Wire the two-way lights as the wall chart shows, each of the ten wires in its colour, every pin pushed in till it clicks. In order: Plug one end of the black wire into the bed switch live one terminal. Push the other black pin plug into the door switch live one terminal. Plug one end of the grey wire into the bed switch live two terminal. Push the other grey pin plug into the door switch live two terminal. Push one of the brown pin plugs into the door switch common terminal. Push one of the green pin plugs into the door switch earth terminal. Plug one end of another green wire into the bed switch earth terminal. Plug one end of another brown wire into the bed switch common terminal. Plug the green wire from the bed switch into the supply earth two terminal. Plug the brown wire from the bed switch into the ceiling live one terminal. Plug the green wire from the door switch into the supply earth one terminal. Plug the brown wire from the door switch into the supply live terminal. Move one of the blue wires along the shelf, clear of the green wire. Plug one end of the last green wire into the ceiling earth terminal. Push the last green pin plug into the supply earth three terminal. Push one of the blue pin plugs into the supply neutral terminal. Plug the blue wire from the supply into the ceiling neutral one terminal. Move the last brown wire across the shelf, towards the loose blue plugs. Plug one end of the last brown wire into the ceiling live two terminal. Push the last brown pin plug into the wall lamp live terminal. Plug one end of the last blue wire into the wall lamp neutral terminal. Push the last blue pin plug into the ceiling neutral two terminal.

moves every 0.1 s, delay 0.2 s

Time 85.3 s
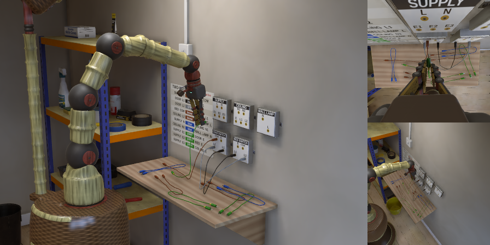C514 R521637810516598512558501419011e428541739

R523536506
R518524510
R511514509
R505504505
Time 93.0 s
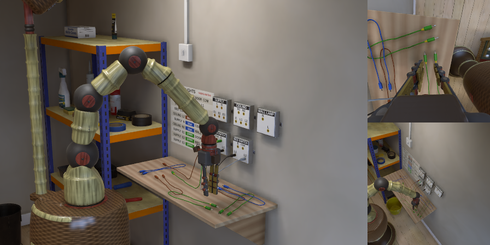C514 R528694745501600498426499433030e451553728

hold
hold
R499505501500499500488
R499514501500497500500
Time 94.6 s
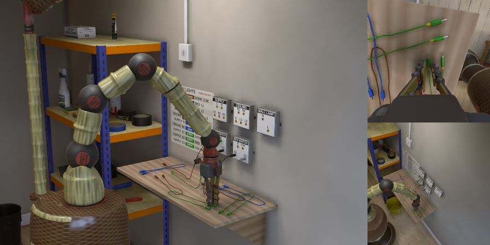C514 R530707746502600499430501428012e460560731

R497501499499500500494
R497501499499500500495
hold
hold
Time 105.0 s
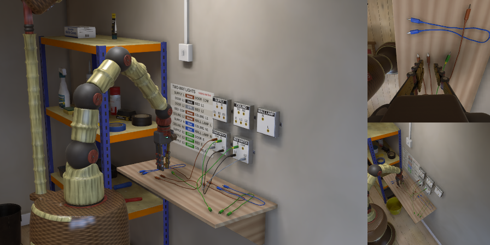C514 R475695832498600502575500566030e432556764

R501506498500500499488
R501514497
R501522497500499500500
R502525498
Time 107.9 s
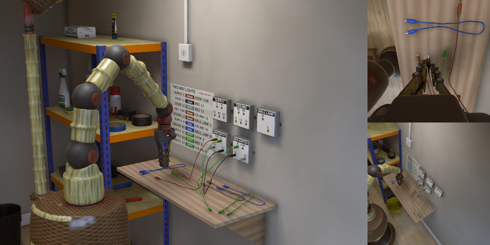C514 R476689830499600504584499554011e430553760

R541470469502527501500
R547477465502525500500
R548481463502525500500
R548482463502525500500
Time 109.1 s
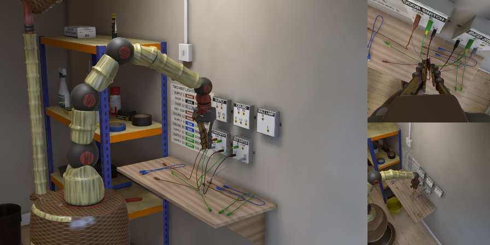C514 R529656791508599514585501447011e438545737

R542500480501518498500
R536514493500512498500
R525518502500506498500
R513514506
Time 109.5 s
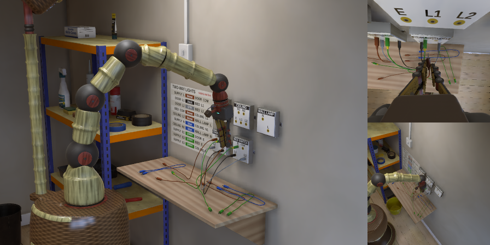C514 R549652779513598513564501423011e447548735

R503506504
hold
hold
hold
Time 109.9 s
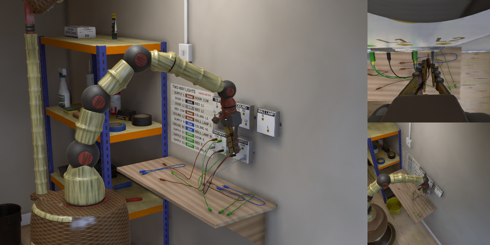C514 R557659780515598511559500419011e454552737

R499500500
hold
R498499501
R496498501
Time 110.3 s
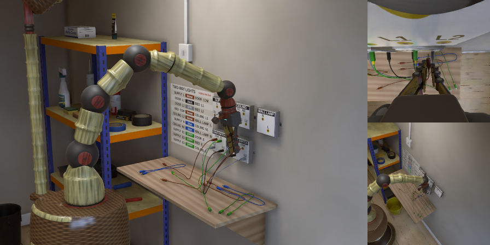C514 R557659780515598512559500420011e454552737

hold
R498498500
hold
hold
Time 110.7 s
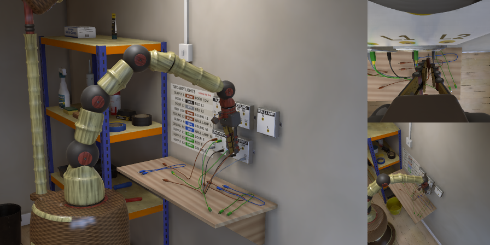C514 R556659780516598512559500420011e453552737

R501499501500501500500
R503499502500502500500
R503499503
R503498503
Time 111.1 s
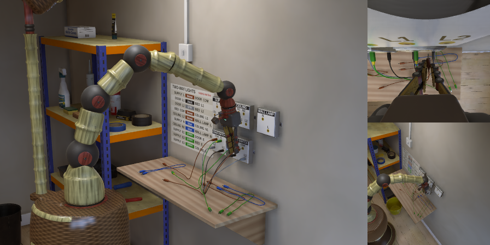C514 R557659781515598512559500419011e454552737

R501498502
R502497502
R501497501
R500496500
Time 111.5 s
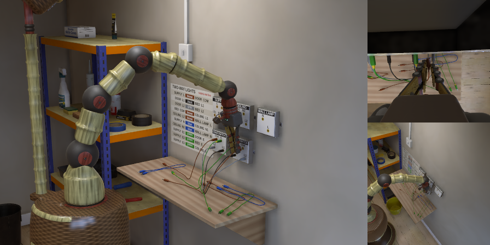C514 R558659782515598511558500419011e456553738

R500495500
R500494500
R500492500
R500491500
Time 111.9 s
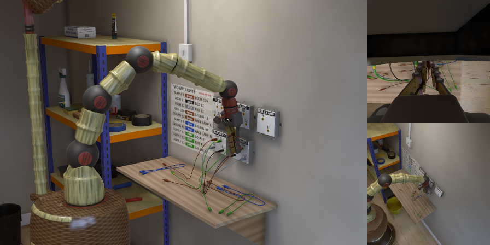C514 R559659782515598511558500419011e456553738

R500490500
R500491500
R500493500
R501496501
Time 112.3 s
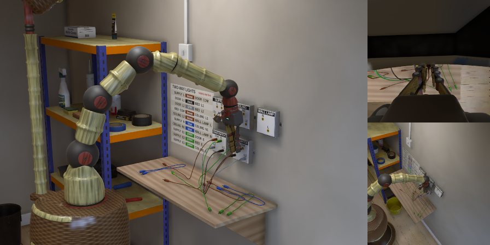C514 R559658782514598511558501419011e456553738

R503497502
R504497503
R505497504
R505497503
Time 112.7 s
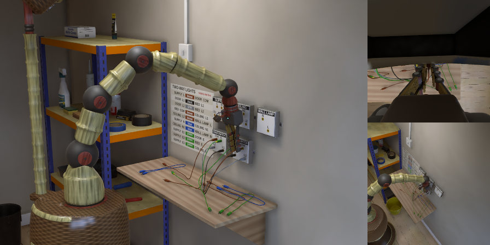C514 R559658782515598511558501419011e456553738

R506497504
R507498505
R508498506
R508498506
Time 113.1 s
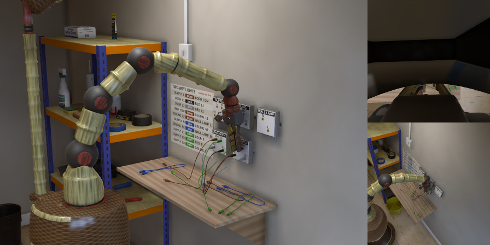C514 R560658783514598511558501419011e458555739

R508498505
R506498504
R503498502
R499498499
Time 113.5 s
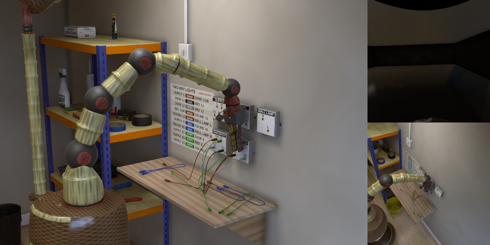C514 R561658784513599510558501419011e460556740

hold
hold
R499498499500500499510
hold
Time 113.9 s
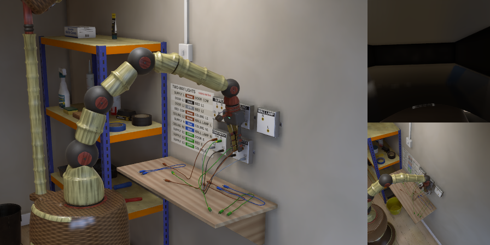C514 R561658784515598511558500419011e458555739

hold
hold
hold
hold
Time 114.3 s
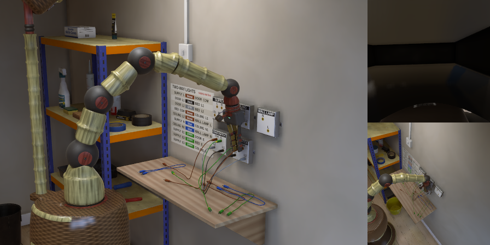C514 R561658783515598511558500419011e458554739

R497497499
R493493497
R487488493500502500500
R479481486500511500500
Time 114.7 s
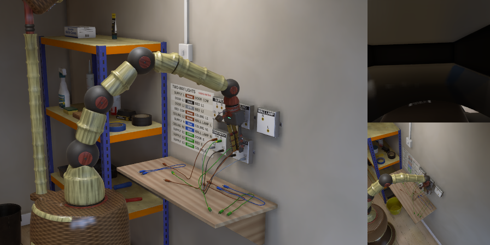C514 R561658783515598511558500419021e457554739

R473479480500520501509
R470486474499527502500
R471499469499533503500
R474514465500535504500
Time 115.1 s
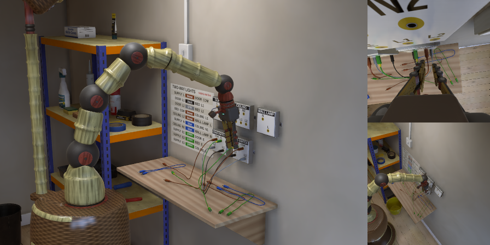C514 R553652778517598509545500411021e449549735

R476524461500536504500
R476527460500536504500
R475526461500535503500
R474526461501535503500
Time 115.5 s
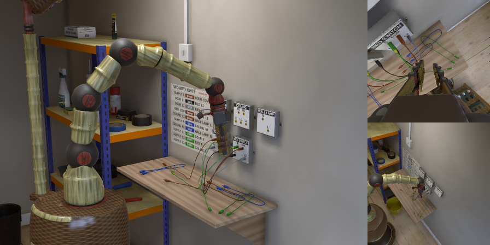C514 R542656763514599500497501400029e442545731

R475526461501535503500
R477526463501535503500
R479527466501534502500
R485532477502533502500
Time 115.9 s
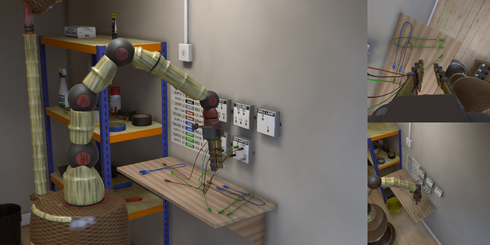C514 R532668747508600496447501415030e439545727

R491538489502532502500
R497539497502529501500
R499536500502525500500
R499525500502518500500
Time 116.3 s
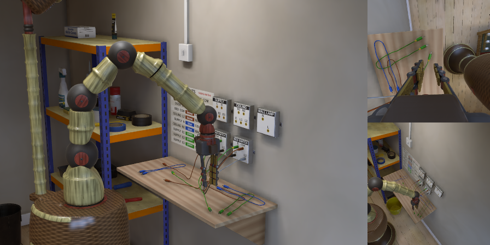C514 R526682736502600496413500450030e444548724

R498515499501512500500
R498506499
hold
hold
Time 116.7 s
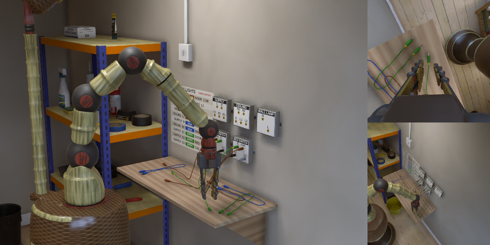C514 R526695736500600497403500477030e451553725

hold
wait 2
R499497499
hold
hold
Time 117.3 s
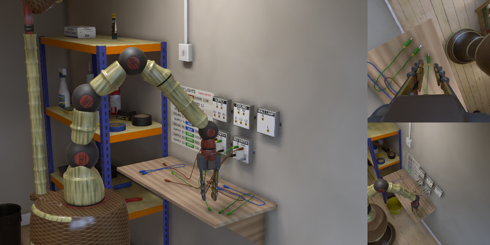C514 R526696736500600497402500478030e451553725

hold
R499505501500501500488
R499513501
R498522501500500500500
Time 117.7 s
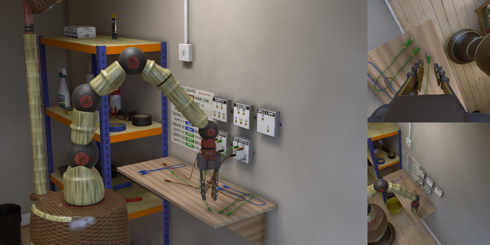C514 R526695736501600497402500478030e451553725

R498525501
R498521501
R499512500
R498504500
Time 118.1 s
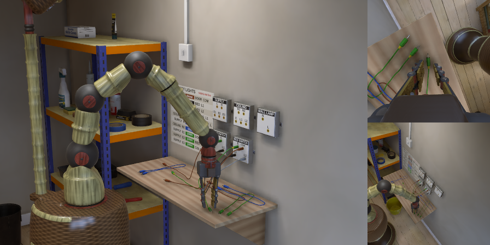C514 R526705737500600497402499479025e456557726

hold
hold
R498501500500499500491
R498501500500499500491
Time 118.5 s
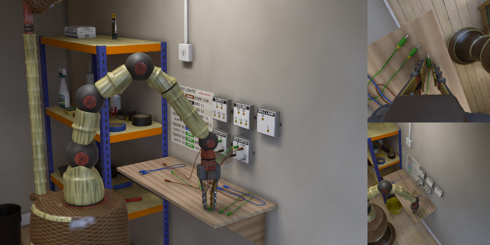C514 R526707737501600498402500479017e458559726

R498501500500500500491
hold
hold
hold
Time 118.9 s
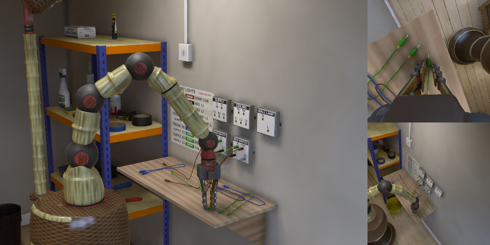C514 R526707737501600498402500478017e458559726

R498501499500500500488
hold
hold
hold
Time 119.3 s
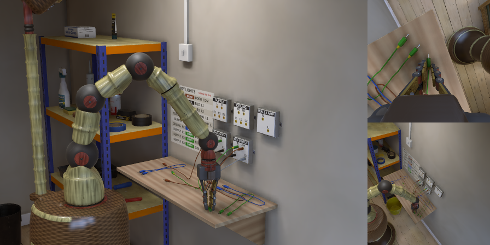C514 R526707737501600498402500478011e458559726

hold
hold
R497493500
R497483501499499500500
R498465502499493500500
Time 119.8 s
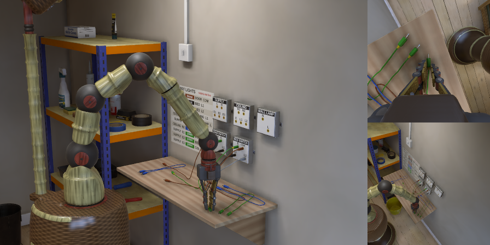C514 R526707737501600498402500478010e458559726

R497451502500485500500
R498441503500478500500
R499440506499473501500
R500443516499470501500
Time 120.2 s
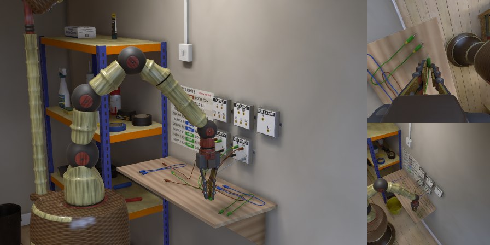C514 R526692738502600498407501464010e450553726

R500447527499469501500
R499453538500469500500
R499458545500470500500
R499460547500470500500
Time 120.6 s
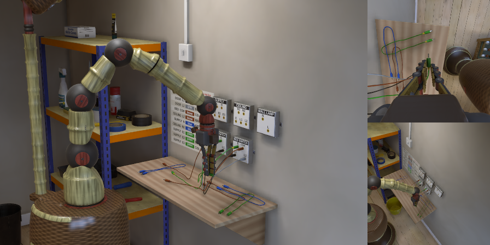C514 R526669746503600497431500428010e438545726

R499460548500471500500
R499461548500471500500
R498461548500471500500
R498461548501470501500
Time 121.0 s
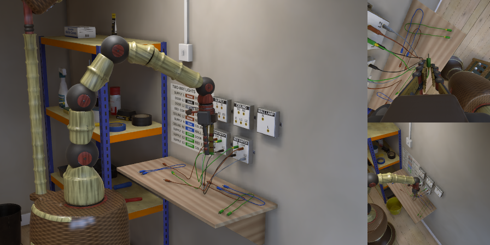C514 R526653766504600498467499405010e434542730

R499461548501470500500
R499461548501471500500
R498462548500472500500
R499463547500472500500
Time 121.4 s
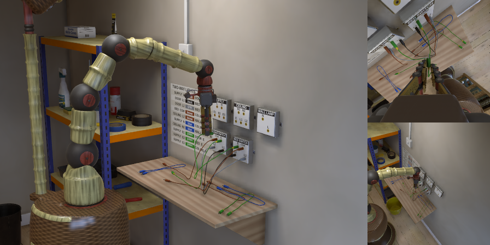C514 R526637787504600500511499401010e434542735

R500467545501473500500
R507484541501478500500
R513502534501484500500
R515513523501491500500
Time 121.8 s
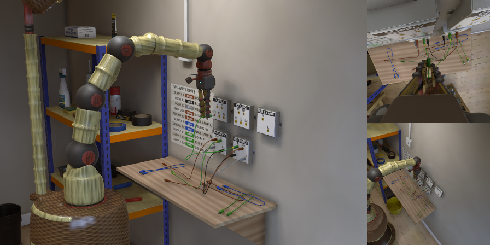C514 R526623807504600502549500413010e437544743

R511514511
R505508502
hold
hold
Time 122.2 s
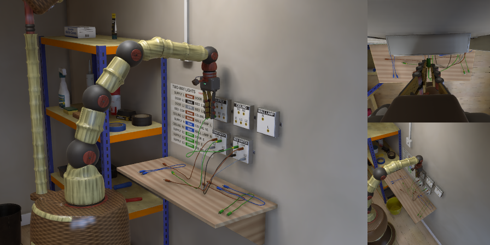C514 R532628816503600502559500419010e445549750

hold
hold
R499499500
hold
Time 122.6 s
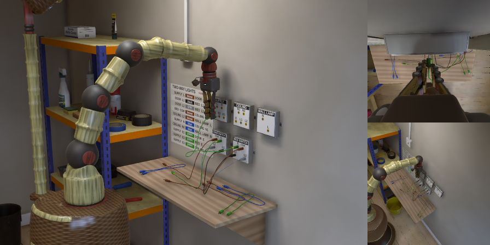C514 R532628815504600503558500419010e445549750

hold
hold
R499499500
R499499500
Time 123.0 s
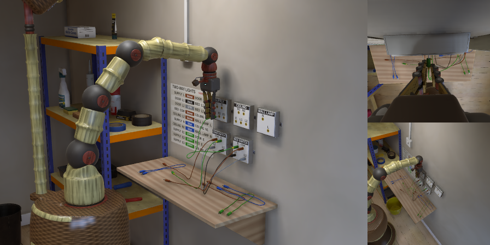C514 R532628816504600503558500419010e445549750

hold
hold
hold
hold
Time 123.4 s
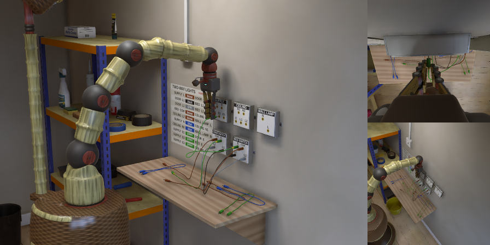C514 R532628816503600503558500419010e445549750

R501498500500499500500
R503498502
R503499503500499500500
R503499502
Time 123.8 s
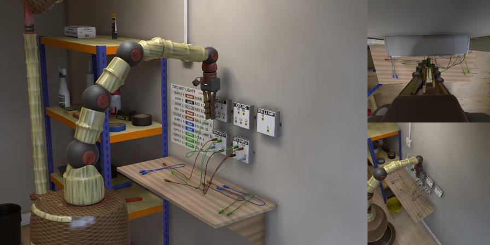C514 R532628816503600503559500419010e445549750

R502498501
R501497501
R502497502
R503497502
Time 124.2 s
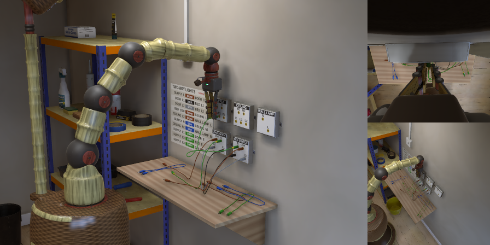C514 R534628817503600503560500420010e447550752

R504497503
R504497503
R504497503
R504497503
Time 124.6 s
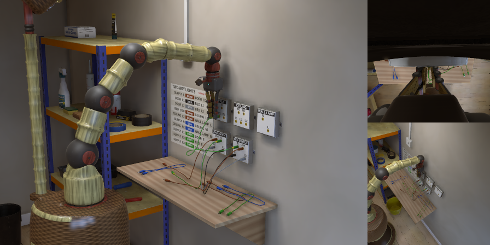C514 R535628818503600502560500420010e449551753

R505497504
R506498504
R506498504
R506498504
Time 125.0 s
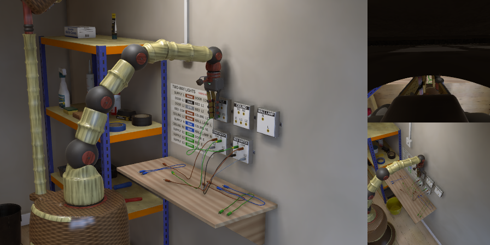C514 R536628819502600502559500420010e450553754

hold
hold
R503498502
R499498499
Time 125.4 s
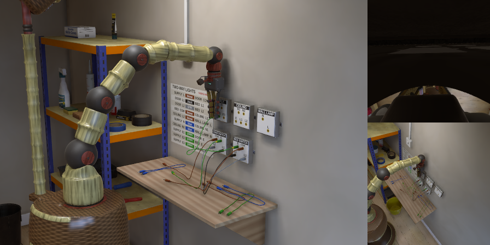C514 R536628819502600501559500419010e452554755

hold
R499498499
R499498499
hold
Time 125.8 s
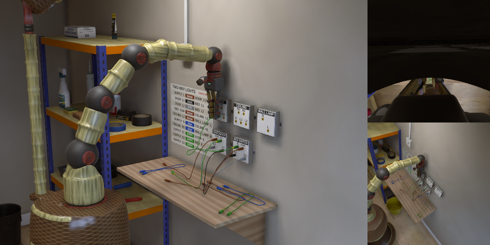C514 R536628819503600502559500420010e450553754

R499498499500500499511
hold
hold
hold
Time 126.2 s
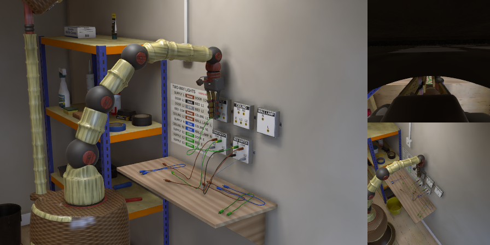C514 R536628819503600502559500420010e450552754

hold
hold
hold
hold
